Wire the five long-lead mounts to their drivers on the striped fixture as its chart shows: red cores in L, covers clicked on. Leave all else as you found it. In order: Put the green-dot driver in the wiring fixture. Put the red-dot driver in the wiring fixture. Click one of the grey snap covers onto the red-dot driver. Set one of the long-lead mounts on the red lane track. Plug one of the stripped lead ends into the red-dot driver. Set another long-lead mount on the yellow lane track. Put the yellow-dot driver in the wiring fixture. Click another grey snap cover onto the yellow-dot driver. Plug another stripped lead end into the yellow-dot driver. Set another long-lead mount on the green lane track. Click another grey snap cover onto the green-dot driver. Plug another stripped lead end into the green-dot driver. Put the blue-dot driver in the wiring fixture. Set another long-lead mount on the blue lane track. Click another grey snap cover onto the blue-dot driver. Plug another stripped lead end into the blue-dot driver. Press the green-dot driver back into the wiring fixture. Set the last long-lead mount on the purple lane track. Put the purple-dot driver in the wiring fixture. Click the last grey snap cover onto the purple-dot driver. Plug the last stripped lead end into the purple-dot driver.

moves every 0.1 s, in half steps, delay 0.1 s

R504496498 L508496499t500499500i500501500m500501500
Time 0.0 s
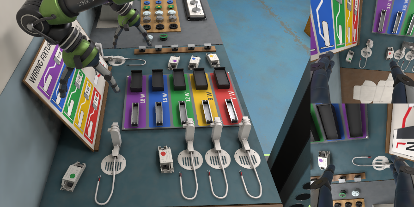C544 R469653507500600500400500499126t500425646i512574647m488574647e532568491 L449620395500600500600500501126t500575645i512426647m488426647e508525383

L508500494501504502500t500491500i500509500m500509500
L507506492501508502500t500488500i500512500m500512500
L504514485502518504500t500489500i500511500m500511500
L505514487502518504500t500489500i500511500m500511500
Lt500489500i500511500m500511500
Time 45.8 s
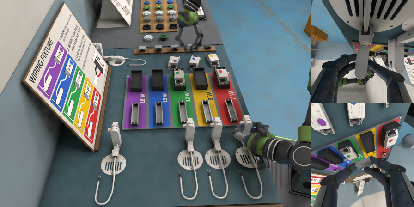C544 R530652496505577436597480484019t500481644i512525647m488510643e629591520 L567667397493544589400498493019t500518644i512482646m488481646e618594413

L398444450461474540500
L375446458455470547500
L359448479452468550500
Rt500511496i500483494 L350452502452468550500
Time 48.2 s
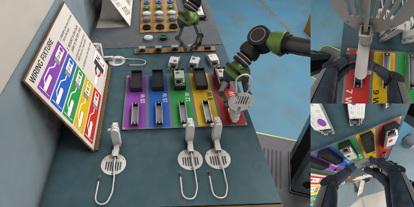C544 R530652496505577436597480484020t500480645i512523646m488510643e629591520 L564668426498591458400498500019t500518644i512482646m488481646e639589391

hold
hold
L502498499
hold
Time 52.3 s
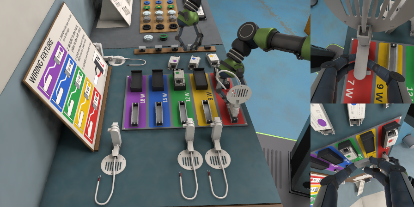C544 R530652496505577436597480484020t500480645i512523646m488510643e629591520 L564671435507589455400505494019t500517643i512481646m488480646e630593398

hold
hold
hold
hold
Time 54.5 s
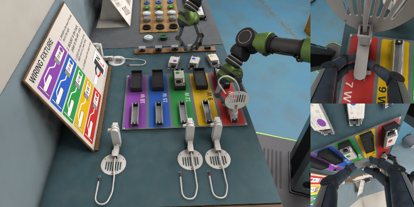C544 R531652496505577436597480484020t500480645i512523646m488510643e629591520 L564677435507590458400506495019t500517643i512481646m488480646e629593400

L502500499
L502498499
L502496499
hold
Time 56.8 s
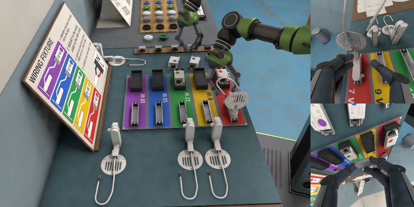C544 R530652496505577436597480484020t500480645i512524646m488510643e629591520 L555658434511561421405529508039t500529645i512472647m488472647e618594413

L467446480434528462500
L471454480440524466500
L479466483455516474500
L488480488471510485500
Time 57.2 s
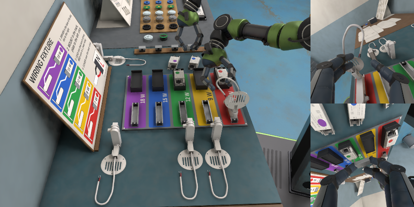C544 R530652496505577436597480484020t500480645i512524646m488510643e629591520 L549648431506524403415552508039t500529645i512472647m488472647e611594421

L495488494
hold
hold
L502500499500500500500
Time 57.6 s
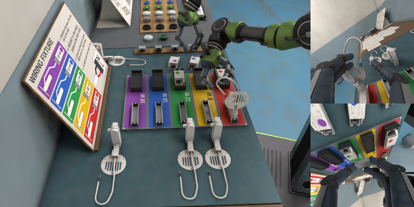C544 R530652496505577436597480484020t500480645i512524646m488510643e629591520 L547645429503511401419558504039t500529645i512472647m488472647e610594423

hold
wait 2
L501500493t500496500i500505500m500505500
L504500485
L506500469497500503500t500496500i500505500m500505500
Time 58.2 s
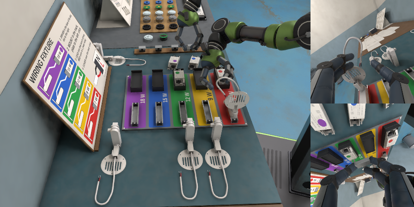C544 R530652496505577436597480484020t500480645i512524646m488510643e629591520 L547645429503511401419558504036t500527645i512474647m488474647e610594423

L506500455t500496500i500505500m500505500
L506500455497502503500t500496500i500505500m500505500
L505500463t500496500i500505500m500505500
Lt500496500i500505500m500505500
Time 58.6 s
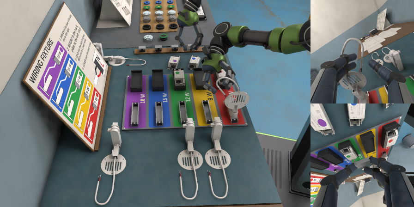C544 R530652496505577436597480484020t500480645i512524646m488510643e629591520 L548645422503510401418557503025t500522645i512480647m488480647e613594419

L502500490t500496500i500505500m500505500
Lt500496500i500505500m500505500
Lt500496500i500505500m500505500
Lt500496500i500505500m500505500
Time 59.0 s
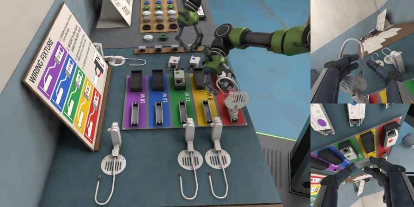C544 R530652496505577436597480484020t500480645i512524646m488510643e629591520 L548645421502510400418557504015t500518645i512485647m488485647e614594417

Lt500496500i500505500m500505500
Lt500496500i500505500m500505500
Lt500496500i500505500m500505500
Lt500496500i500505500m500505500
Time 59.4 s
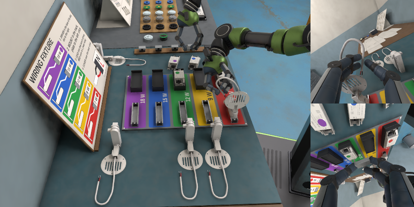C544 R530652496505577436597480484020t500480645i512524646m488510643e629591520 L548645420502509400418557504005t500513645i512491647m488491647e614594417

Lt500498500i500506500m500505500
Lt500501500i500506500m500501500
Lt500496498i500504498m500503498
Lt500492497i500506497m500506497
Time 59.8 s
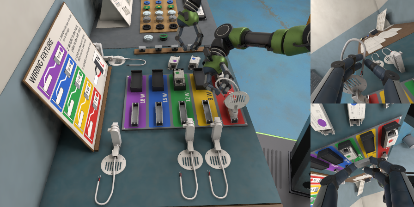C544 R530652496505577436597480484020t500480645i512524646m488510643e629591520 L548645421502509400418557504003t500514646i512494648m488493647e614594417

Lt500488496i500507496m500508497
Lm500508497
hold
hold
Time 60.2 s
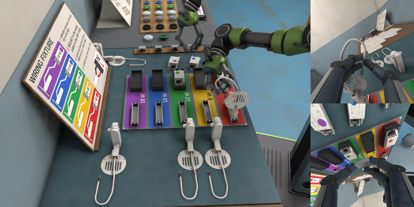C544 R530652496505577436597480484020t500480645i512524646m488510643e629591520 L548645420502509400418557504000t500511646i512494647m488494647e614594417

R502498495 L502498499t500488495i500510496m500510496
R503496488 L499496498501498502500t500481490i500515492m500515492
R503492472t500510497i500485496m500501501 L497492499503498503500t500476487i500519490m500519490
R504488456 L495490504508496503500t500476487m500519490
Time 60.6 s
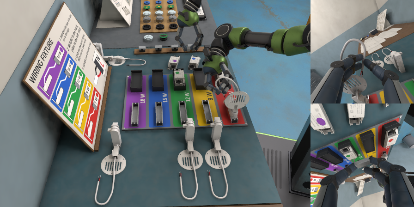C544 R530652495505577436597480484020t500480645i512524646m488510643e629591520 L547645420502510400418557504000t500511645i512494647m488494647e614594417

R506484445t500509497 L500496515521494508500i500519490
R505484443i500485496m500501500 L506506528535488515500
R504486456 L516516539552482523500
R504492470 L522522549563478527500
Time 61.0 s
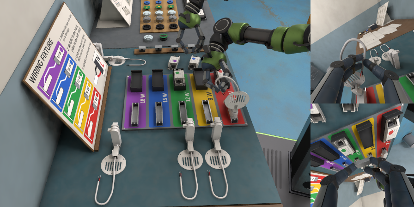C544 R531650486505577436597480484020t500480645i512524647m488511644e631592518 L548645423506523403414551507000t500510645i512494647m488494647e614594417

L525526555570476528500
L527528556571476527500
L527530556571476527500
R502498499 L528530553571476527500
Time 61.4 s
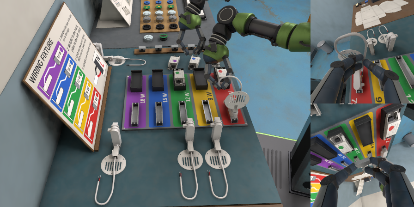C544 R531649484505577436597480484021t500480645i512524647m488512644e631592517 L552651433511560421406533512000t500510645i512494647m488494647e618594413

L528534553572476529500
L529538555570476528500
L532550556567476527500
L534560555564478526500
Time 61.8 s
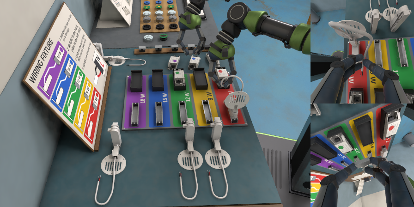C544 R531649484505577436597480484021t500480645i512524647m488512644e631592517 L556658443508588453401513508000t500510645i512495647m488494647e625594405

L535568552561480523500
L534566546553482520500
L526552534540488515500
L519532522526492510500
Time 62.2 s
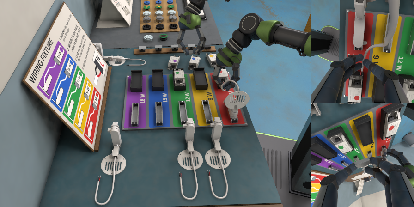C544 R531649484505577436597480484021t500480645i512524647m488512644e631592517 L561669452499599485400499499000t500510645i512495647m488494647e631592396

L511516510
L506506504
hold
hold
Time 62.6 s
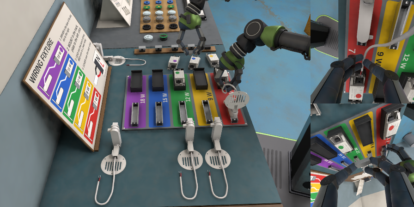C544 R531649484505577436597480484021t500480645i512524647m488512644e631592517 L563672454496600494400496496000t500510645i512495647m488494647e633591393

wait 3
L502500499501500502500
L502502499502500505500
L504506500505502511500
L505508502509504516500
L507512506510506517500
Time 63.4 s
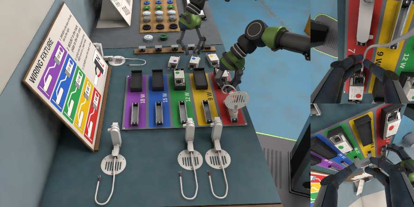C544 R531649484505577436597480484021t500480645i512524647m488512644e631592517 L563672454494600495400494496000t500510645i512495647m488494647e633591392

L507514510508506514500
L505514515504504509500
L503510516
L502506519
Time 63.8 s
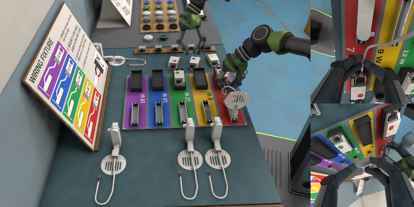C544 R531649484505577436597480484021t500480645i512524647m488512644e631592517 L563675456486599500401486499000t500510645i512495647m488494647e634590390

L501504517
L501502517
L501500517
L501498517
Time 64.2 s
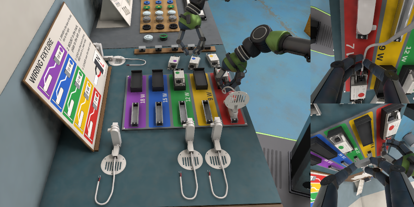C544 R531649484505577436597480484021t500480645i512524647m488512644e631592517 L563676459485599500401485499000t500510645i512494647m488494647e632591391

L500498520503500501500
L501498522
L500496524
hold
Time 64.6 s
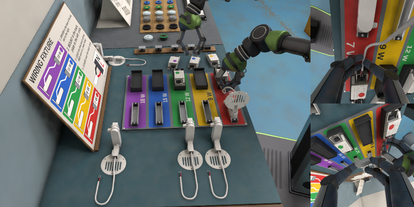C544 R531649483505577436597480484021t500480645i512524647m488512644e631592517 L563676460485599499401485499000t500510645i512494647m488494647e630591392

L500494520
L500496511
L502498499
L501498497
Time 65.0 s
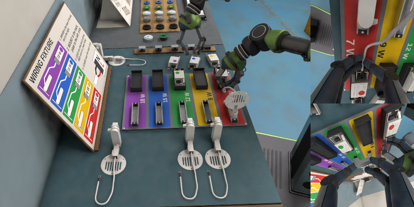C544 R531649484505577436597480484021t500480645i512524647m488512644e631592517 L563676461485599500401485499000t500510645i512494647m488494647e630592393

L502498495
hold
hold
L502498499
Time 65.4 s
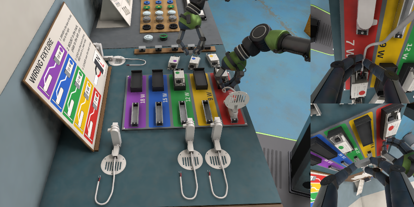C544 R531649484505577436597480484021t500480645i512524647m488512644e631592517 L563676461485599500401485499000t500510645i512494647m488494647e631591392

hold
hold
Rt500511497i500483495m500498500 Lt500482490i500515492m500514492
Rt500511496 L502496499t500500498i500496498m500496499
Rt500512496i500482495 Lt500523501i500475500m500478500
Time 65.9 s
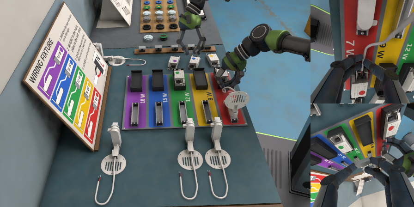C544 R531649484505577436597480484020t500481645i512524647m488511644e631592517 L563676460485599500401485499000t500510645i512494647m488494647e631591392

Ri500482494m500498499 Lt500529502i500468500m500473501
Ri500481494 Lt500531501i500469500m500471500
L500496500t500516500i500482500m500480500
L500484500i500493499m500489499
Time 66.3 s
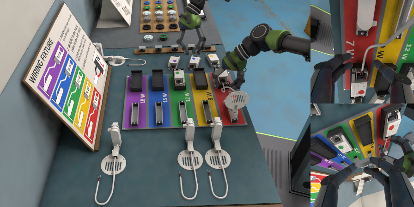C544 R531649484505577436597480484019t500481645i512524647m488509643e631592517 L563675460485599500401485499056t500539646i512464647m488467647e631591392

L496470502501500502500i500498500
R507502497 L481456502507500510500
R515506493 L461446500513500518500
R536518483 L426446501523500531500
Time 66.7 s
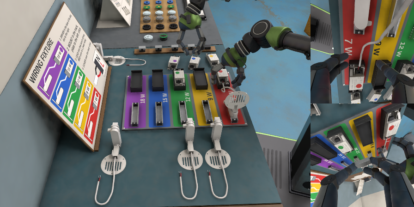C544 R531649483505577436597480484019t500481645i512524647m488509643e631592517 L561670461482598502402482499065t500541646i512460647m488460646e632591391

R557528472 L396448503532502542500
R578540463499500498500 L374458502541504543500
R588546458 L369468496546508538500
R594550455 L370478480548510529500
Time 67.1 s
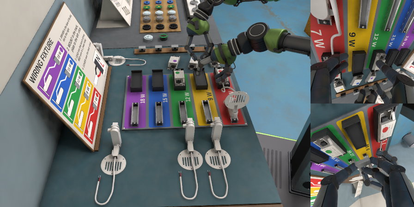C544 R540654479505577436597480484019t500481645i512524647m488509643e638593516 L543662462462590521408462494065t500542646i512460647m488460646e637590392

R594552455 L379486460549514522500
R586552457499500498500 L400490434552514514500
R577550461 L422490410552516509500
R557540470 L453482387553516505500
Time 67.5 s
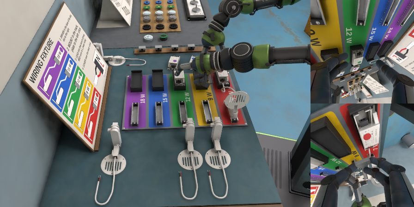C544 R555663471506576436596479484019t500481645i512524647m488509643e650594517 L523660456456575548411455489065t500542646i512460647m488460646e639592404

R537526481 L481472370552516503500
R519514489 L518472360547516496500
L542472356541518488500
L559476355532520479500
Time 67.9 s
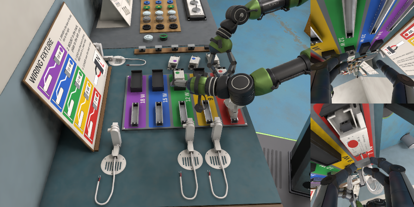C544 R561668468506576436596479484019t500481645i512524647m488509643e655594518 L520655435461558572410459484065t500542646i512460647m488460646e634593415

L568480355524522471500
L573490355519522465500
L576500358513520461500
L574516363510520458500
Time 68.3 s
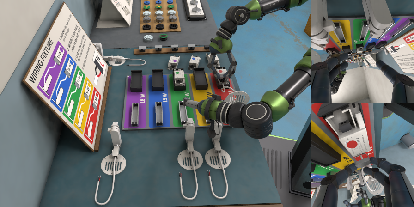C544 R561668468506576436596479484019t500481645i512524647m488509643e655594518 L531653411478551583404475490065t500542646i512460647m488460646e624594416

R503498501 L572530373507518462500
L558540399504514470500
L543542430501510478500
L524532461499508487500
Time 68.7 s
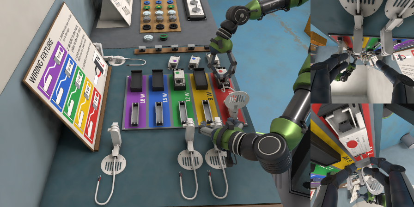C544 R561668468506576436596479484019t500481645i512524647m488509643e655594518 L542658391495549587400496497065t500542646i512460647m488460646e612594405

L512520483
L506510495
hold
hold
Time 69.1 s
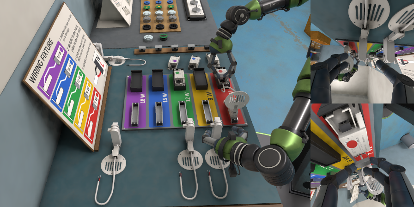C544 R561668468506576436596479484019t500481645i512524647m488509643e655594518 L545662387500550587400500500065t500542646i512460647m488460646e609593399

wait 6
L502498504
hold
hold
hold
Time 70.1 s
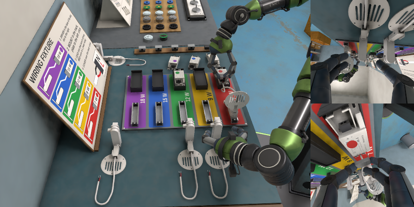C544 R561668468506576436596479484019t500481645i512524647m488509643e655594518 L545662387500550587400500500065t500542646i512460647m488460646e609593399

R503500501
R501502502
R502506504502502499500
R500512504
R500516504502502499500
